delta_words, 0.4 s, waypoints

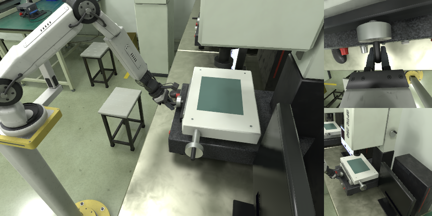R 18 632 729, 60 80 -2, -22 14 -97, 13. Camera 755, -3 66 75, 100 4 0

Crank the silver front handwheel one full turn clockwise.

R right 6 up 15 away 14 tipaway 0 close 3
